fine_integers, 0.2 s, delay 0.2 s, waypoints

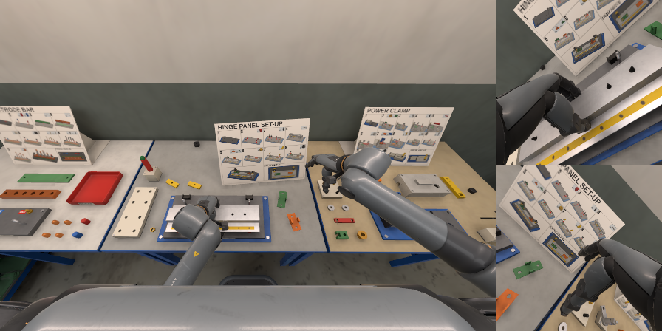R 481 -264 190, 0 -1 -100, 97 26 -1, 96, tips 17 -13 122, 29 106 123, 6 107 125, -18 107 121. L 374 136 79, -5 0 -100, -100 1 5, 44, tips 17 -17 124, 26 -78 125, 6 -78 125, -15 -78 121. Base. Head 0 52. Camera 126 0 714, 61 0 -79, 0 -100 0
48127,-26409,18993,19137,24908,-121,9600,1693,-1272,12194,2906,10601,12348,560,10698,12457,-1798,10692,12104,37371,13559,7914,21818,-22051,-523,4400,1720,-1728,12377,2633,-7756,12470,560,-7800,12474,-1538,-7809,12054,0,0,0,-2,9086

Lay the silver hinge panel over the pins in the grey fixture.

48057,-26456,19034,19100,24911,-110,9600,1683,-1259,12197,2905,10594,12350,560,10686,12460,-1797,10676,12109,37334,13561,7855,21816,-22057,-537,2909,2007,-5002,11453,2490,-5883,12033,560,-6816,12249,-1550,-7453,11997,39,4,7,1,9084
